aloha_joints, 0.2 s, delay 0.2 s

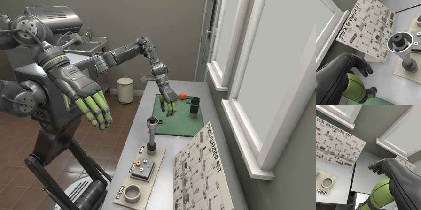R joints 2 137 28 116 120 -62 44, 393 -243 443, 0 0 -100, 100 0 0, 96, tips 15 -12 123, 21 106 124, 4 106 125, -13 107 122, -28 104 102. L joints 121 65 -123 122 81 -46 30, 449 216 202, -1 0 -100, -86 52 0, 32, tips 14 -24 124, 24 -70 125, 6 -71 125, -10 -40 66, -21 -39 59. Torso joints 445. Base. Camera 709 -552 721, -32 80 -51, 92 39 3
[2.108, 1.130, -2.154, 2.123, 1.408, -0.796, 0.522, 0.33, 0.014, -0.024, 0.124, 0.024, -0.070, 0.125, 0.006, -0.071, 0.125, -0.010, -0.040, 0.066, -0.021, -0.039, 0.059, 0.041, 2.388, 0.496, 2.025, 2.092, -1.079, 0.768, 1.00, 0.015, -0.012, 0.123, 0.021, 0.106, 0.124, 0.004, 0.106, 0.125, -0.013, 0.107, 0.122, -0.028, 0.104, 0.102, 0.445, 0.000, 0.000, 0.000]

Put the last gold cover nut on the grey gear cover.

[1.957, 1.285, -2.161, 2.062, 1.183, -0.769, 0.637, 0.33, 0.015, -0.024, 0.124, 0.024, -0.071, 0.125, 0.006, -0.071, 0.126, -0.010, -0.040, 0.066, -0.021, -0.039, 0.059, 0.041, 2.388, 0.495, 2.026, 2.091, -1.078, 0.768, 1.00, 0.015, -0.012, 0.123, 0.021, 0.106, 0.124, 0.004, 0.106, 0.125, -0.013, 0.107, 0.122, -0.028, 0.104, 0.102, 0.445, 0.000, 0.000, 0.000]
